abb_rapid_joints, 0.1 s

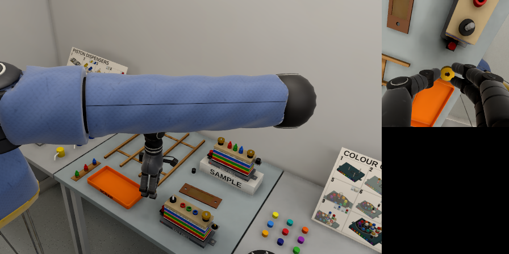R joints 89 46 -119 127 -67 -17 -32, 523 -237 102, -2 0 -100, -94 -33 2, 19, tips 0 -20 176, 15 21 178, -15 21 178. Torso joints 903. Base. Camera -131 -750 948, 72 41 -56, 54 -84 7
MoveAbsJ [89.2,46.4,-119.0,127.0,-66.6,-16.8,-32.3], vmax, fine, tool0;
g_MoveTo 19.0;
Set_thumb [0.0,-20.3,175.7];
Set_index [15.2,21.1,177.6];
Set_middle [-15.2,21.3,177.6];
Set_torso [903.3];
Set_base [0.0,0.0,0.0];

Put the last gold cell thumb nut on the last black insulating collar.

MoveAbsJ [91.4,47.2,-119.2,128.3,-67.9,-15.3,-53.0], vmax, fine, tool0;
g_MoveTo 4.4;
Set_thumb [0.0,-10.8,172.0];
Set_index [15.2,13.1,175.1];
Set_middle [-15.2,13.4,175.1];
